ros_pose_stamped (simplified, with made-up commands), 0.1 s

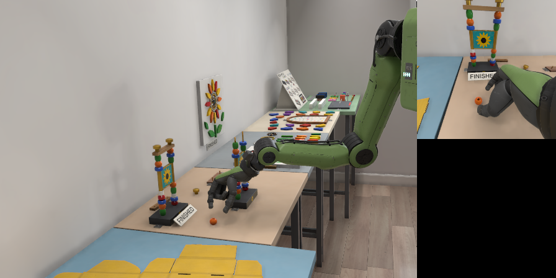R 580 -264 52, 38 33 -87, 65 -76 0, 27, tips 15 17 124, 15 76 125, 7 43 74, -10 40 66. Base. Camera 724 994 554, -10 -97 -22, -99 11 -6
pose: {position: {x: 0.5802, y: -0.2643, z: 0.0516}, orientation: {x: -0.906, y: -0.335, z: -0.243, w: 0.091}}
gripper: {position: 0.0274}
thumb: {thumb_x: 0.0154, thumb_y: 0.0174, thumb_z: 0.1244}
index: {index_x: 0.0151, index_y: 0.0763, index_z: 0.1253}
middle: {middle_x: 0.0065, middle_y: 0.0435, middle_z: 0.0741}
ring: {ring_x: -0.0098, ring_y: 0.0404, ring_z: 0.0659}
base: {forward: 0.0000, left: 0.0000, turn_left: 0.000}

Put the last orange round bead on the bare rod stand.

pose: {position: {x: 0.5807, y: -0.2647, z: 0.0504}, orientation: {x: -0.906, y: -0.334, z: -0.244, w: 0.089}}
gripper: {position: 0.0277}
thumb: {thumb_x: 0.0155, thumb_y: 0.0169, thumb_z: 0.1244}
index: {index_x: 0.0151, index_y: 0.0768, index_z: 0.1251}
middle: {middle_x: 0.0065, middle_y: 0.0435, middle_z: 0.0742}
ring: {ring_x: -0.0097, ring_y: 0.0404, ring_z: 0.0654}
